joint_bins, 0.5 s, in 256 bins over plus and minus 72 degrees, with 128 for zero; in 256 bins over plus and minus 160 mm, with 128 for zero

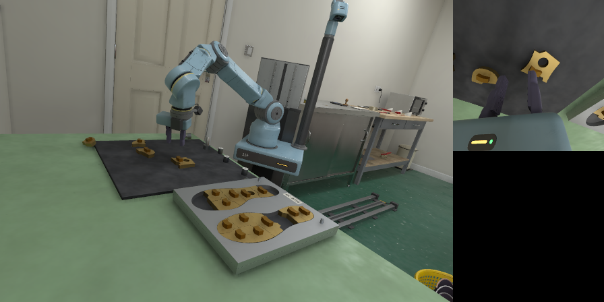R joints 43 58 52 74 -73 96 -21, 618 -186 79, -19 0 -98, -6 100 1, 36. Torso joints 402. Camera 1356 172 336, -92 -25 -31, -31 94 17

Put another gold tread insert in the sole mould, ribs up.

137 133 127 117 132 113 166 126 128
